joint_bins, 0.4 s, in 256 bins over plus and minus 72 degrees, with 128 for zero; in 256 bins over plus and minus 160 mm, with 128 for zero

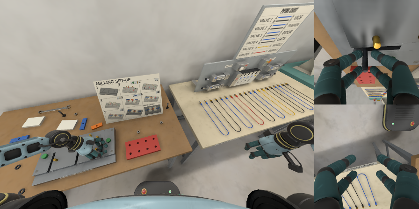R joints 109 120 -119 129 75 -86 -78, 268 -450 162, 0 0 -100, 0 100 0, 40, tips 19 -28 131, 19 28 131, -19 28 131, -19 -28 131. L joints 30 92 -72 119 -82 38 23, 312 303 60, 8 -43 -90, 98 18 0, 14, tips 19 15 131, 19 -15 131, -19 -15 131, -19 15 131. Torso joints 822. Base. Head 0 50. Camera 128 0 668, 65 0 -76, 0 -100 0

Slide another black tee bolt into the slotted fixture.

128 128 128 128 128 128 128 91 128 128 128 128 128 128 128 128 128 128 128 128 132 119 133 115 132 138 124 32 128 128 128 128 128 128 128 128 128 128 129 128 128 128 128 128 128 128
